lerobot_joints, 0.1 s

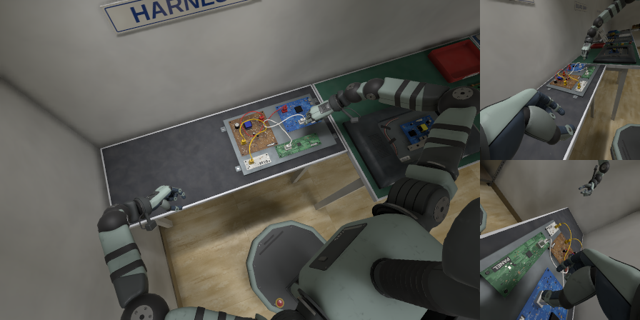R joints 130 75 19 96 21 -30 -129, 446 -380 99, 15 1 -99, 41 91 7, 25, tips 12 13 104, 13 65 105, 5 36 62, -8 34 55. L joints 99 43 64 64 49 -61 -95, 514 217 189, -50 -34 -80, -56 83 -1, 12, tips 13 -22 104, 12 -57 105, 5 -37 62, -8 -34 55. Torso joints 764. Base. Camera 280 179 985, 25 -24 -94, -67 -74 1
{"right_j1.pos": 129.8, "right_j2.pos": 75.0, "right_j3.pos": 19.3, "right_j4.pos": 96.1, "right_j5.pos": 20.7, "right_j6.pos": -30.3, "right_j7.pos": -129.3, "right_grip.pos": 31, "right_thumb_x.pos": 12.5, "right_thumb_y.pos": 12.8, "right_thumb_z.pos": 104.2, "right_index_x.pos": 12.9, "right_index_y.pos": 65.3, "right_index_z.pos": 105.4, "right_middle_x.pos": 5.3, "right_middle_y.pos": 36.2, "right_middle_z.pos": 62.3, "right_ring_x.pos": -8.4, "right_ring_y.pos": 33.5, "right_ring_z.pos": 55.3, "left_j1.pos": 99.0, "left_j2.pos": 43.5, "left_j3.pos": 64.4, "left_j4.pos": 63.9, "left_j5.pos": 48.5, "left_j6.pos": -61.3, "left_j7.pos": -94.7, "left_grip.pos": 15, "left_thumb_x.pos": 12.8, "left_thumb_y.pos": -21.9, "left_thumb_z.pos": 104.4, "left_index_x.pos": 12.3, "left_index_y.pos": -56.9, "left_index_z.pos": 104.9, "left_middle_x.pos": 5.3, "left_middle_y.pos": -36.8, "left_middle_z.pos": 62.3, "left_ring_x.pos": -8.2, "left_ring_y.pos": -33.7, "left_ring_z.pos": 55.4, "t1.pos": 763.9, "forward.pos": 0.0, "left.pos": 0.0, "turn_left.pos": 0.0}

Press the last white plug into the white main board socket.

{"right_j1.pos": 132.0, "right_j2.pos": 76.3, "right_j3.pos": 19.2, "right_j4.pos": 96.8, "right_j5.pos": 22.3, "right_j6.pos": -30.6, "right_j7.pos": -128.3, "right_grip.pos": 32, "right_thumb_x.pos": 12.7, "right_thumb_y.pos": 13.0, "right_thumb_z.pos": 104.2, "right_index_x.pos": 12.8, "right_index_y.pos": 65.4, "right_index_z.pos": 105.4, "right_middle_x.pos": 5.0, "right_middle_y.pos": 36.7, "right_middle_z.pos": 62.6, "right_ring_x.pos": -8.4, "right_ring_y.pos": 33.4, "right_ring_z.pos": 55.7, "left_j1.pos": 99.1, "left_j2.pos": 43.6, "left_j3.pos": 64.5, "left_j4.pos": 64.0, "left_j5.pos": 48.5, "left_j6.pos": -61.2, "left_j7.pos": -94.7, "left_grip.pos": 15, "left_thumb_x.pos": 12.9, "left_thumb_y.pos": -21.9, "left_thumb_z.pos": 105.0, "left_index_x.pos": 11.9, "left_index_y.pos": -57.1, "left_index_z.pos": 104.8, "left_middle_x.pos": 4.4, "left_middle_y.pos": -36.7, "left_middle_z.pos": 62.4, "left_ring_x.pos": -8.2, "left_ring_y.pos": -33.6, "left_ring_z.pos": 54.7, "t1.pos": 764.0, "forward.pos": 0.0, "left.pos": 0.0, "turn_left.pos": 0.0}
